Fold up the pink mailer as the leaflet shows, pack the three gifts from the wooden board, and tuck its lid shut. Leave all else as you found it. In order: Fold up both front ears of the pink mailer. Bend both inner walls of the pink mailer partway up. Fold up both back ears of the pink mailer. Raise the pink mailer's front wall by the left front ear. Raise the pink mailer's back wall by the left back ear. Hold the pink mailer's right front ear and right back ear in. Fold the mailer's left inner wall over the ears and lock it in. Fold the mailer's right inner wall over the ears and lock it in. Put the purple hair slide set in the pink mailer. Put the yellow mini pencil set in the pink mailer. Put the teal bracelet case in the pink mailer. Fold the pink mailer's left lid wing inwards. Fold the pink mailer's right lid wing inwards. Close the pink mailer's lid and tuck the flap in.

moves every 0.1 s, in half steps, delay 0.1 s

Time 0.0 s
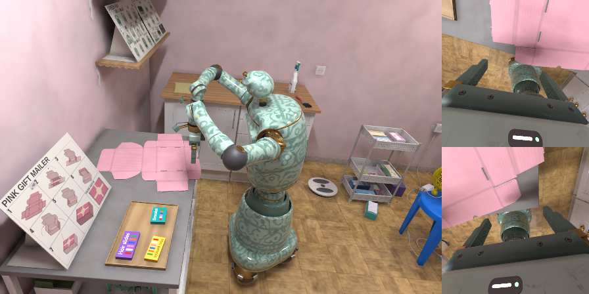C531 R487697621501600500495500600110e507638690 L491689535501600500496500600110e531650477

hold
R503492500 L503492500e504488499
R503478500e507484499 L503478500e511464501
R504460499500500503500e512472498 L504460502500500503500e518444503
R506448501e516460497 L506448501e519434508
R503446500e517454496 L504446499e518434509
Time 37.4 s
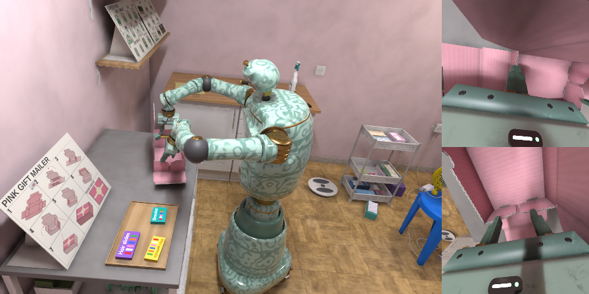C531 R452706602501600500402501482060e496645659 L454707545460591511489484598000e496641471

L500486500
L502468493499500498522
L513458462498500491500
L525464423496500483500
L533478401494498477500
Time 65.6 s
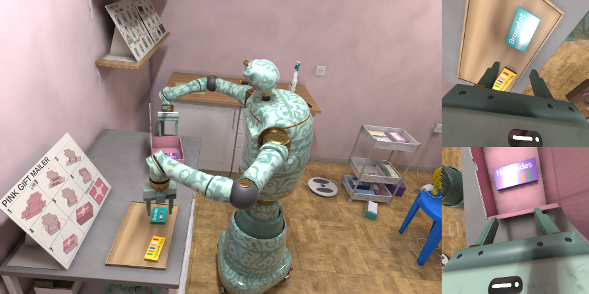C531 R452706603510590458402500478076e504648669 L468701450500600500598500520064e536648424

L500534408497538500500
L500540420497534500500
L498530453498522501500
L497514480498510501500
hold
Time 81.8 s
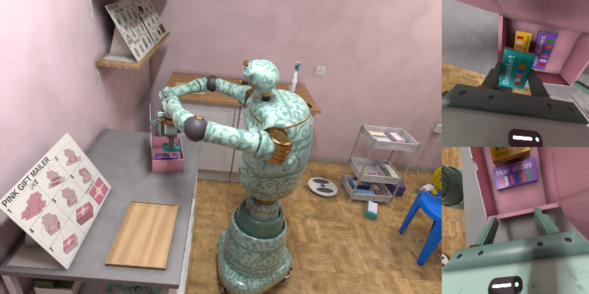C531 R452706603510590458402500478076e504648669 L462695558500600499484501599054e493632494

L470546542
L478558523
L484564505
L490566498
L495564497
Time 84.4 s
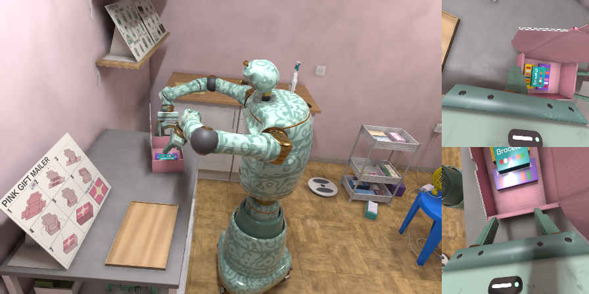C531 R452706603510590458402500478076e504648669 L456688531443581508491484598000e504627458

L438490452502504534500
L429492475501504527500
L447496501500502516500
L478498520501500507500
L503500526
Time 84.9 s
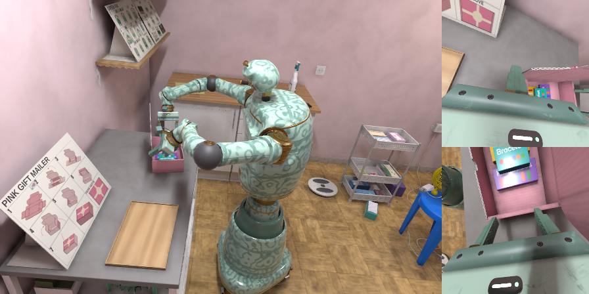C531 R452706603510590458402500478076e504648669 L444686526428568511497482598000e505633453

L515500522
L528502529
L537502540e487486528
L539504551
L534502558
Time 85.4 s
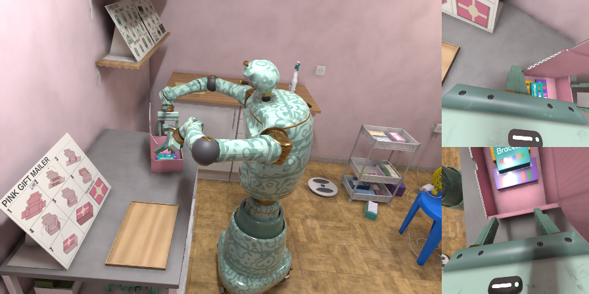C531 R452706603509590458402500479076e504648669 L450685532427568510497482598000e504632456

L523502561
L515502563
L502502563
L489502560
L474508554
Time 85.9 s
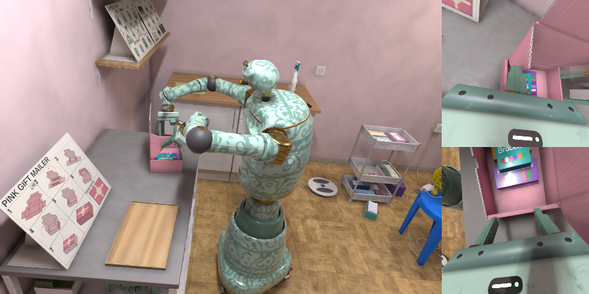C531 R452706603509590458402499478076e504648669 L454686547427568510497482598000e498630470

L464514547
L456512535
L454506522
L453500512
L458500505e498506510
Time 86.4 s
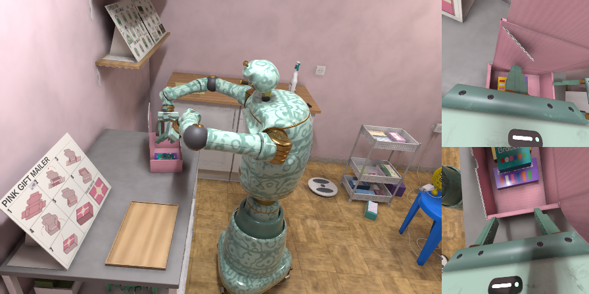C531 R452706603508590458402499478076e504648669 L444688556428568510497482598000e494634480

L473500501e499500506
L489500499500500500500
hold
hold
hold
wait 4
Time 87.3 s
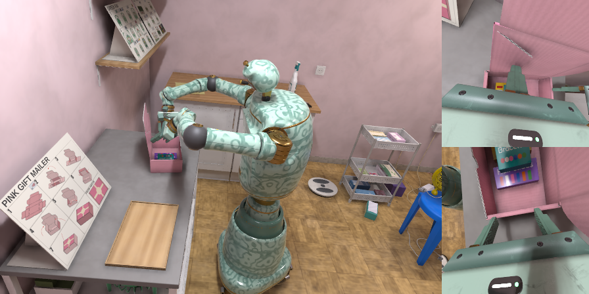C531 R452706603508590458402499478076e504648669 L439688557428568511497482598000e494634482

L494502499500502500500
R502516499 L490502500500504500500
R502518499 L488500502500506500500
L488500502500506500500
hold
hold
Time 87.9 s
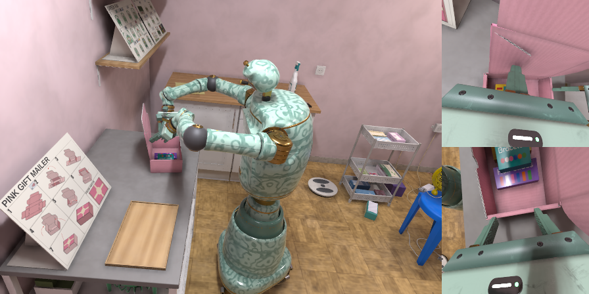C531 R452706603508590457402499478076e504648669 L438688557428568513500482598000e494635481

hold
L538498487496512495500
L580496472491524489500
L592496449490528488500
R502516499 L580504430489528486500
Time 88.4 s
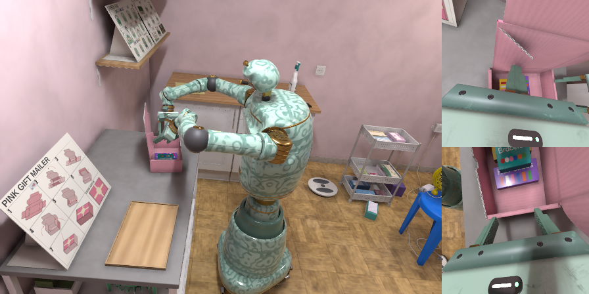C531 R451706603509590457402499478076e504648669 L446687554432571517508484598000e496633475

R502504499 L562514414489528486500
R502490499 L547520411489530486540e552500399
R501478502 L532518444488532489540
R501468504502504499500 L524512486489536493540
R496468511496518498500 L518510509490538498540
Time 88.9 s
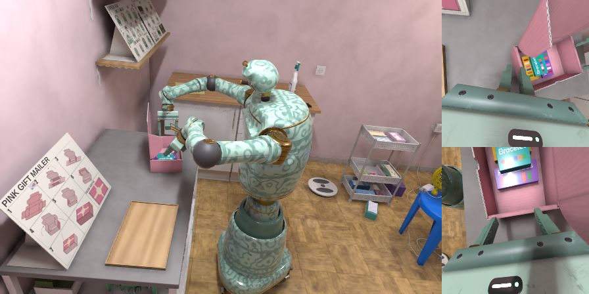C531 R451704603509591459402500478076e504647669 L460690536445579527533491594031e506632452

R493468513490530500460 L513512513492538496536
R491470515488536502460 L512512511492538496500
R491472518488538502460 L510514512492538496500
R488474520487538500464 L507516512493536498500
R483476521487538500500 L504518512493536498500
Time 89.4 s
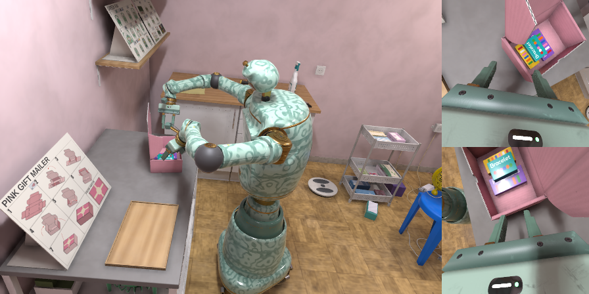C531 R450696606498587451400499503036e510645675 L464693539459583537563497578076e507634450

R482478519487538500500e526490520 L503518510492538499500
R481478521487538500500 L502518509490538498500
R481480521488538502500 L499518508492538496500
R478484520488538502500 L498518510492538496500
R475486517488536502500 L495520509493538498500
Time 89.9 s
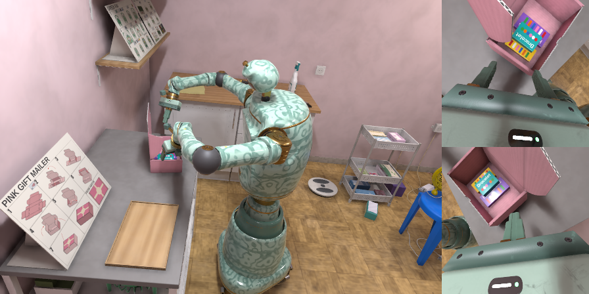C531 R445690612479582446407501537000e517644680 L464698541474587542585499553076e505638452

R471488515487536500500 L492518506492536499500
R470490514487538500500 L492520506492538499500
R470492511488538502500 L492518506493536498500
R471492508490538500500 L497520505496522498500
R471492505488538502500 L500520500
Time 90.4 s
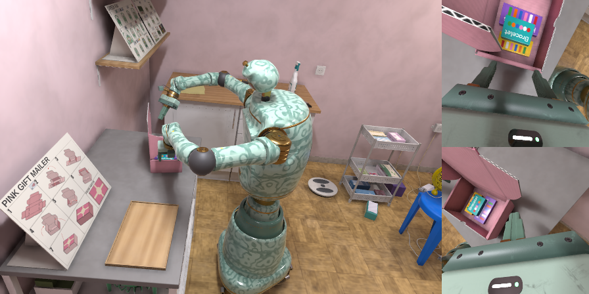C531 R437687616461576448425506566000e521644682 L462703544491590542598500521076e502643457

R470494501488538502500 L502522499
R470496498488538502500 L502518499
R471496495487538500500 L500512500
R471498493488536502500
R471500490491528502500e483490488
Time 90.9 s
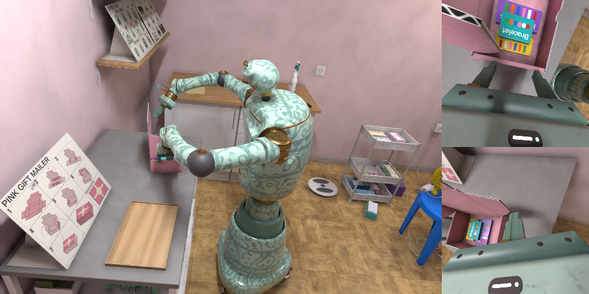C531 R428686616443570458454515588000e518644681 L462706544493590543598499518076e501646458

R475500484494518499500e476490483 L500512497
R485498478497508500500
R500500477
R512500483
R524500486 L500512500
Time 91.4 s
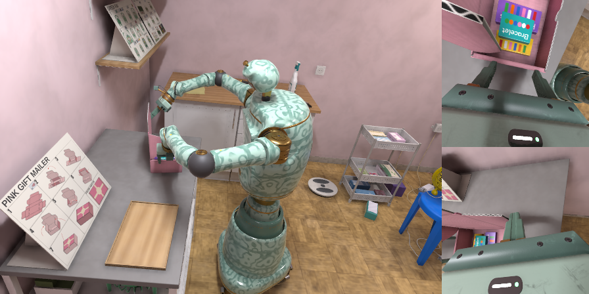C531 R424686612438569462465518592000e515642678 L462706544493590543598499518076e501646457

R537500483
R546502478
R552504469
R553502460
R546502452
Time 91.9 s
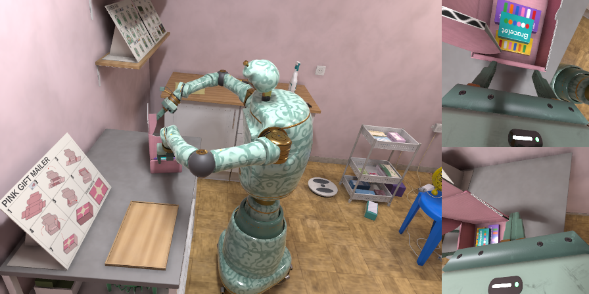C531 R435686607437568463465518592000e519643681 L462706543491590543598501519076e502646457

R535502448499500498500
R525502444
R512502442
R498508440e456494464
R485514440
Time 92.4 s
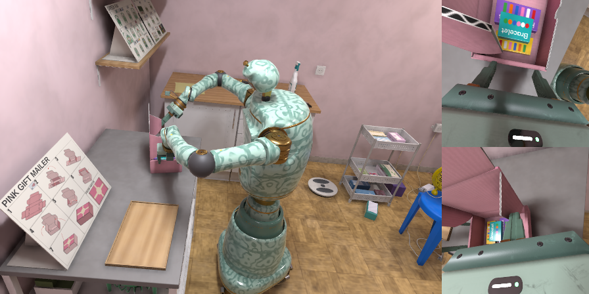C531 R442686595437569463465518592000e514643677 L462706543491590542598501519076e502646457

R476512450
R469506461
R463500470
R464500478
R477500488
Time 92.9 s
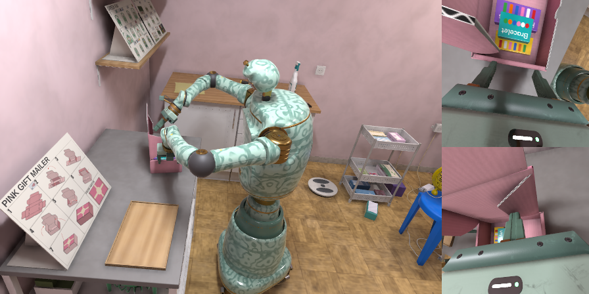C531 R436688583438569463465518592000e503642668 L462706543491590542598501519076e502645457

hold
hold
hold
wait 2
R497502503
hold
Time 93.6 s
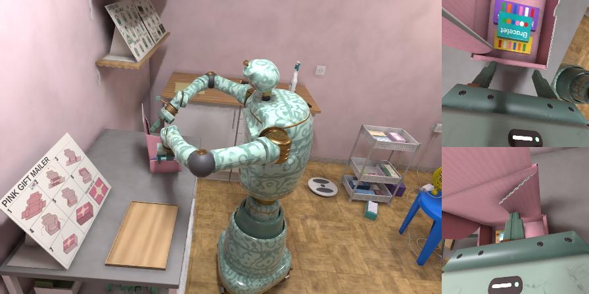C531 R433688582438569462465518592000e501642666 L462707544491590542598502518076e502645457

hold
R499500498
hold
R501500502500498500500
R515500519500492500500
R529500536500488500500
R526496548500490500500
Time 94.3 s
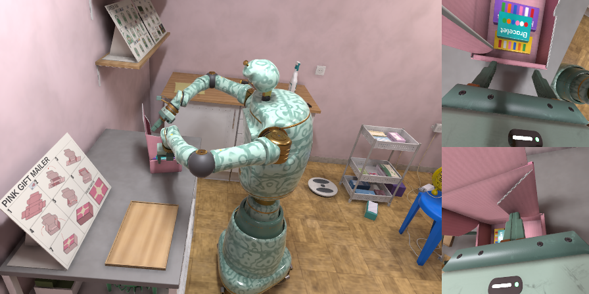C531 R436688586440569460460518590000e505643670 L462707544491590543598502518076e502645457

R513492548 L503508500
R501492543 L503496500499494496500
R496496534 L501484502499488496500
R498498520 L499484506499490498500
L498494507
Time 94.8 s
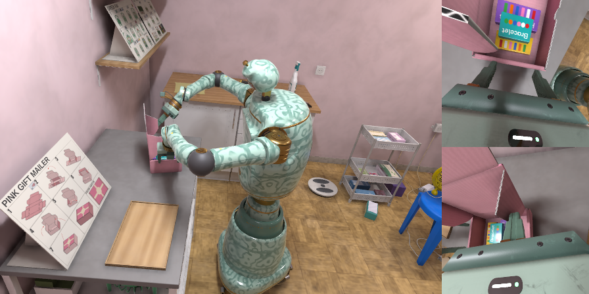C531 R437687595440569458459518589000e512643676 L462705544490590542597500523076e502644457

L498506504
R500500497 L498512501
R503500487 L500514500
R504502476 L502512499
R500506462 L502514499
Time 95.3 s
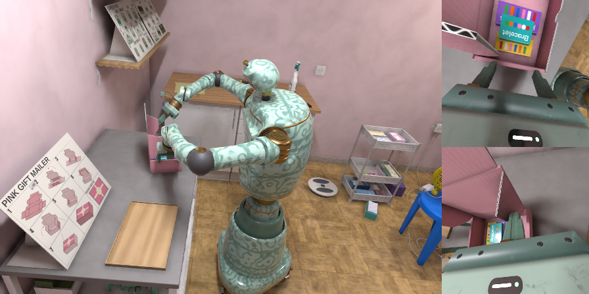C531 R437687594440569458459518589000e512643676 L461706545490590542597500524076e501644459

R494508451e465496469
R484508451e462494466
R473504457
R466500468
R467498475
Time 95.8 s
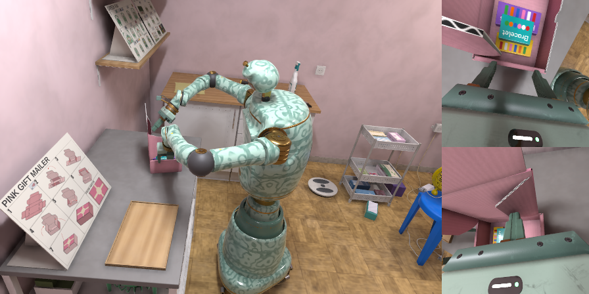C531 R432689582441569459459518589000e502642667 L461706545489590542597500524076e501645458

R479498486
hold
hold
R498500501
R504498502
R532490511512490498500
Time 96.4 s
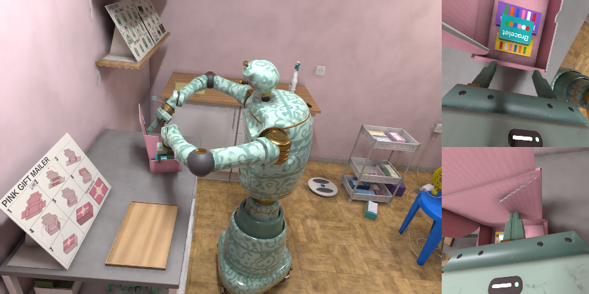C531 R430688580441569458459518589000e500642665 L461706545489590542597500524076e501645458

R561476518520480497500
R575460517525476493500
R573448511527476491540
R568436502528474493540
R560426495528474493540
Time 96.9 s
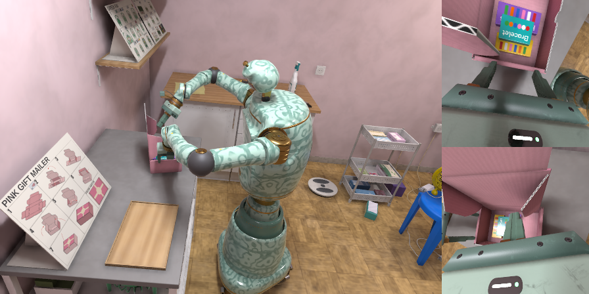C531 R444681584449577462446506584010e505635669 L461706545489590542597500524076e501645458

R544414488528476493540
R528406480527476491540e493422459
R500404472527474491531
R472408466528474493500
R443424461528476493500
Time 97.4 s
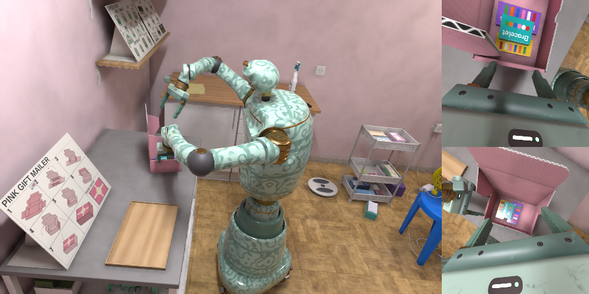C531 R453658580461587471428491569110e505617662 L461706545489590542597500524076e501645458

R421442459526476494500
R408466459526476494500
R402486461526476494500
R407502464525478496500
R419512470522482498500
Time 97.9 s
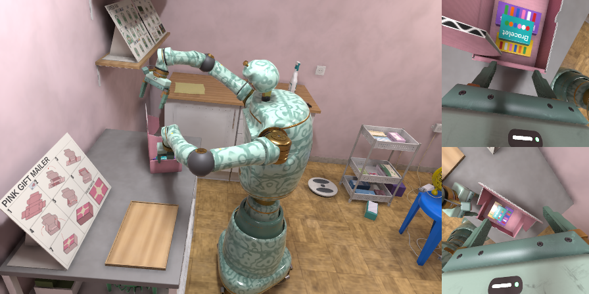C531 R433645570472595485414482548110e493610632 L461706545489590542597500524076e501645458

R444512481514488499500
R468508489508494501500
R485504497
R493502501503500503500
L502514499497500500500
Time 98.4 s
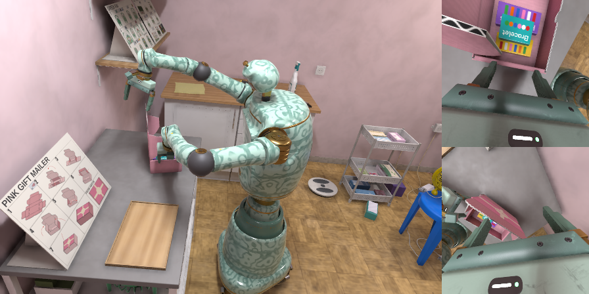C531 R421647565476597494409480536110e489614611 L461706545489590542597500524076e501645458

hold
R498500501500500500500
hold
hold
R494512499
R489524499
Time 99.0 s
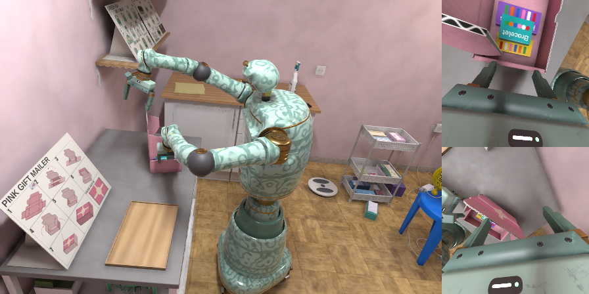C531 R420647565475597494409479536110e489614610 L461706545489590543597500524076e501645458

R490524498
R497516500
R510514502500498500500
R519514505
R536520510
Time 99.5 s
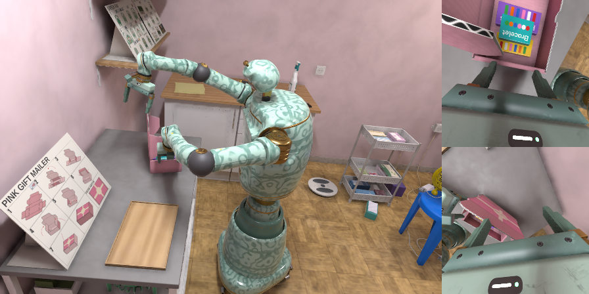C531 R421650565476597493409480536110e488616611 L461706545489590543597500524076e501645458

R553528514e511486581
R565544517
R569562519
R555570515
R543560512
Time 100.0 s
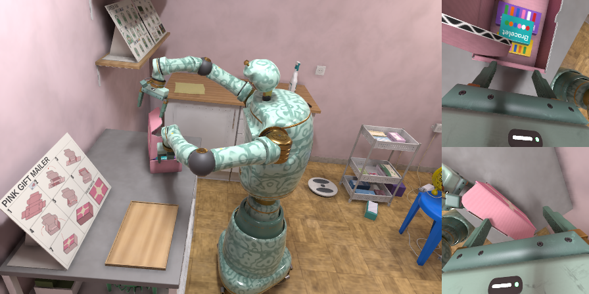C531 R436658570477597493408480535110e491614630 L462706545489590543597500524075e501645458

R539552510
R542552510
R544566511
R546580512
R542586510502500490500
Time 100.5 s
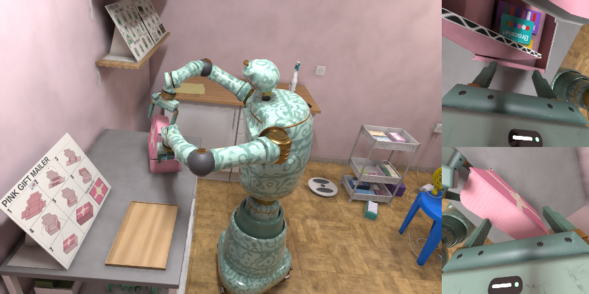C531 R447673572475597494409479535110e492618640 L462706545489590543597500524076e501645458

R533580506505500483500
R517552502504500486500
hold
hold
hold
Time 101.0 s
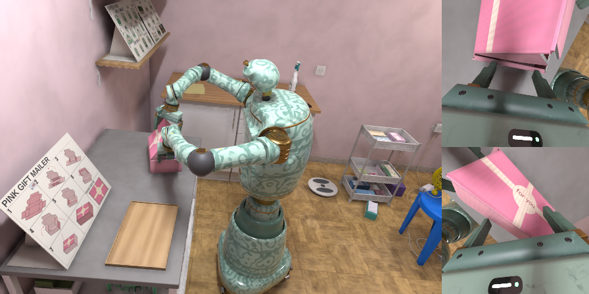C531 R453686574484599496407487535110e491624642 L462706545489590542597500524076e501645458

hold
R503526500500502503500
R510550502499502506500
R511560504
R511562504
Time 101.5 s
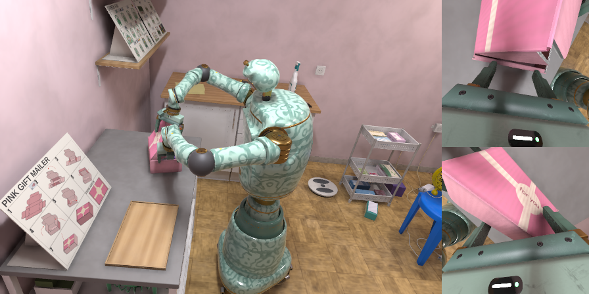C531 R455691574479598496408481534110e490627644 L462706545489590543597500524076e501645458

R508564504
R507564505496502485500
R511554507497496471500
R513540510503486462500
R513526513504480461500
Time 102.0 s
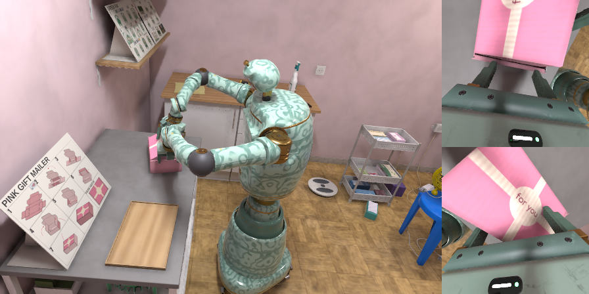C531 R457701575485599499405486528110e489632643 L461706545489590543597500525076e501645458

R511520514506480459500
R507516512506482459500
R505510509506486462500
R501506504503492475500
R501506502
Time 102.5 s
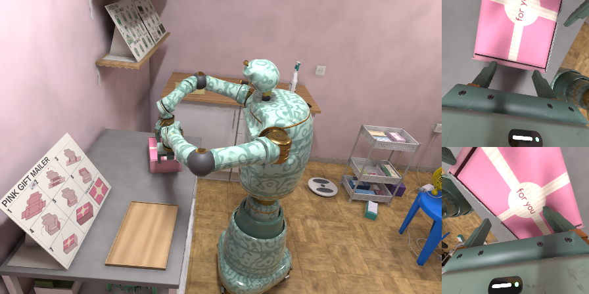C531 R458704577513599504402512514110e487635638 L461706545489590542597500525076e501645458

hold
hold
R504470515498504501500 L509478492495494497500
R507432531497510505500 L521444481494486492534
R511414552498512510500 L536420471494482492500
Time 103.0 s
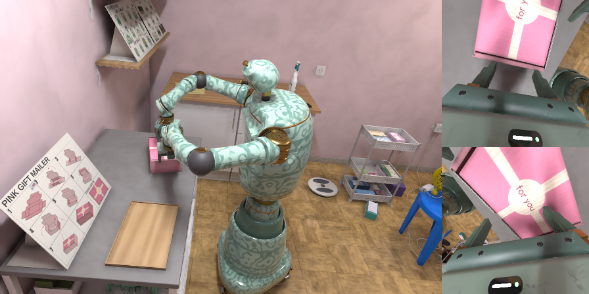C531 R459698580511599503402510517110e488632641 L463701543490591540596498529091e502641457

R516424571498512510500 L551426464495482494500
R518442586497512513500 L559440458497484493500e536444461
R517458594497512513500 L563450454495484491500e542450456
R519468600497512513500 L571458451494482489500e546454455
R519474603497512513500e573500585 L570466454495484491500
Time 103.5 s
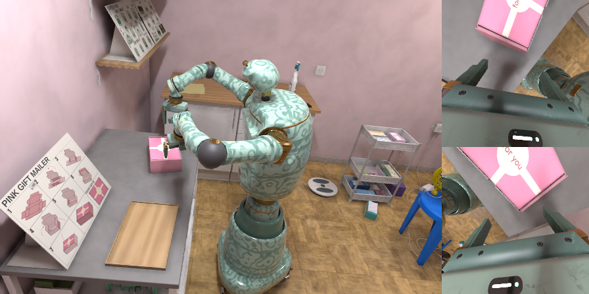C531 R463684602500600499404500527110e503626664 L478686532490593535589493544110e512627446

R520482605499512511500 L547482470498490494500
R518488599499512511500
R510494564
L500500500499500498500
hold
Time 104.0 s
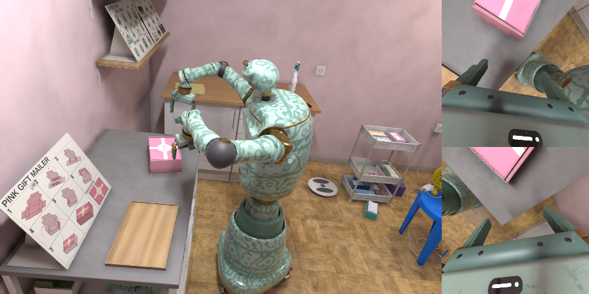C531 R466681621492600498406493534110e517629678 L484684528491594533587492548110e516624442

R502498499
hold
hold
R501498502 L501498502
R503498503 L504498502
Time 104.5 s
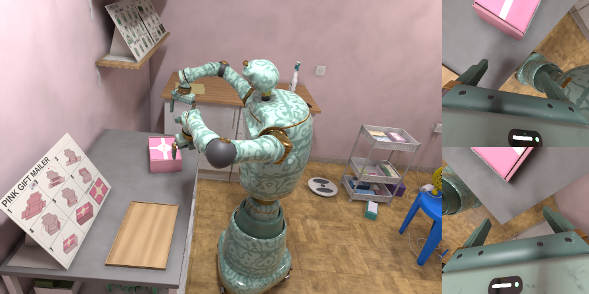C531 R466681621492600498406493534110e517628678 L484684528491594533587491548110e516624443

hold
hold
hold
hold
hold
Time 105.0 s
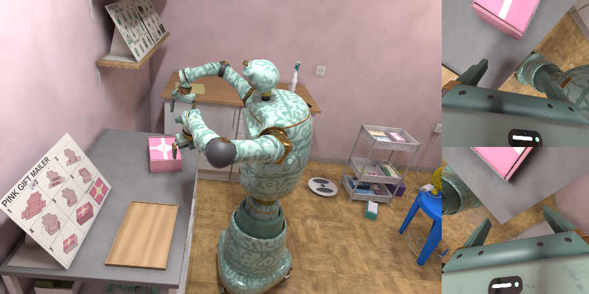C531 R467681621492600498406493534110e518629678 L484684528491594533587491548110e516624443

hold
hold
hold
hold
hold
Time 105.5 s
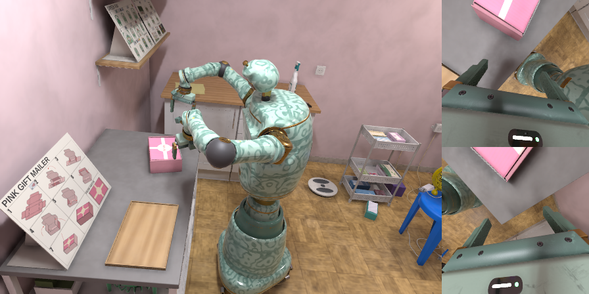C531 R467681621492600498406493534110e517629678 L484684528491594533587491548110e516624443

done
